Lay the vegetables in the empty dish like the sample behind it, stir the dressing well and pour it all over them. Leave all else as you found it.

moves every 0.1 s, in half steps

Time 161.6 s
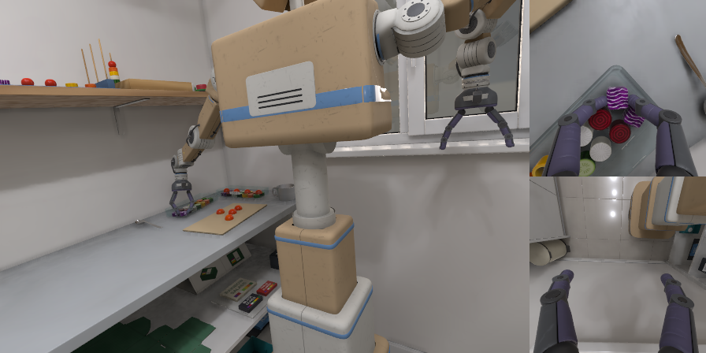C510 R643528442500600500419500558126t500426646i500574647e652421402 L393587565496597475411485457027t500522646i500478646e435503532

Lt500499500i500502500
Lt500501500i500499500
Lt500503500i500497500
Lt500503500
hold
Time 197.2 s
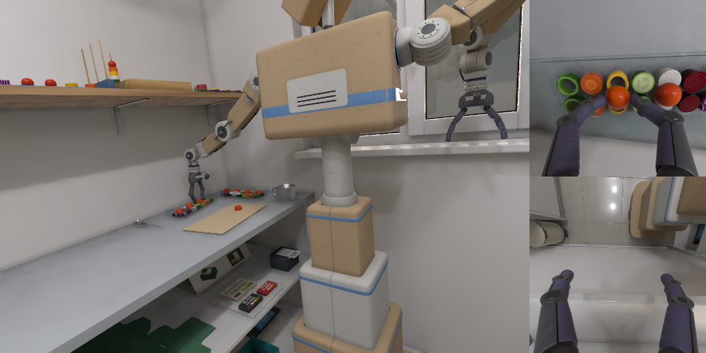C510 R672528483500600500419500559126t500426646i500574647e682421443 L402584602495600502462500407034t500526646i500475647e458499570

hold
Lt500502500
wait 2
L499494497
L501492498
L501480496e508506506
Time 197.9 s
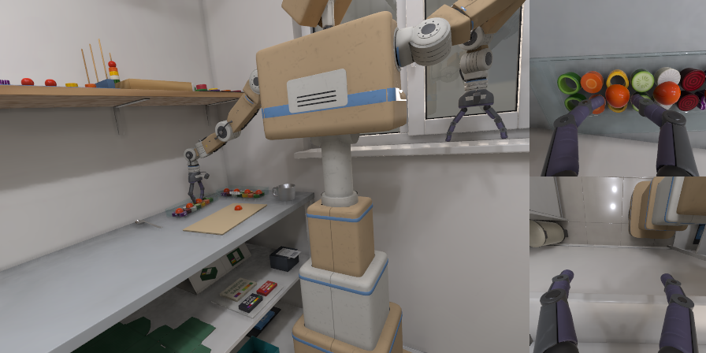C510 R672528483500600500419500559126t500426646i500574647e682421443 L402583602495600502462500407039t500528646i500472647e458499570

L501460496e515512503
L517448482498498499500e530536491
L546450461498496499500e548568465
L580466443499494497500e554586431
L599486432499492497500
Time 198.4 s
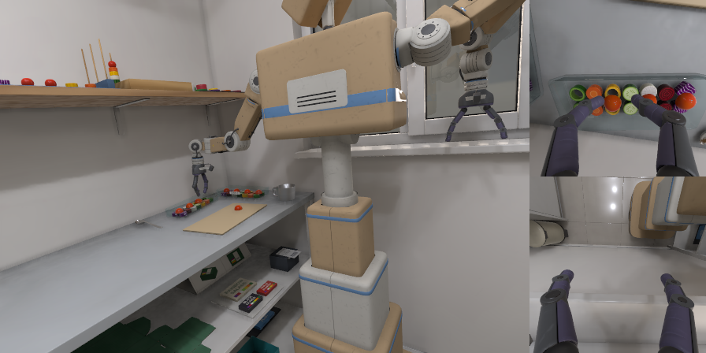C510 R672528483500600500419500559126t500426646i500574647e682421443 L413573594495600502465500406039t500528646i500472647e468512562

L605498424498490496500
L608504419499490494500
L607504420499492494500
R499498497 L604506421499492494500
L605506419497490493500
